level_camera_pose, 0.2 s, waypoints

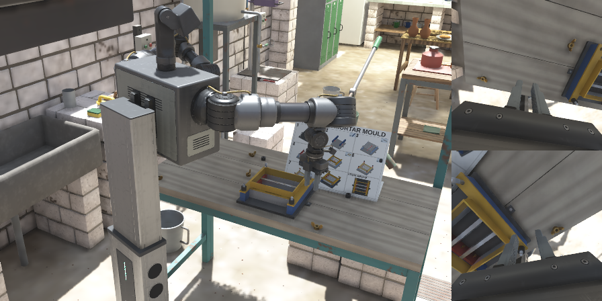R 349 942 1651, 0 100 0, 63 0 -78, 36. L -76 860 1935, 0 100 0, 88 0 -48, 20. Base. Camera 1933, 0 43 90, 100 -1 0
R587736663500600500563500422036 L481715734500600500588500452020 B500500500

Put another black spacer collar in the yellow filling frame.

R591735664500600500563500422036
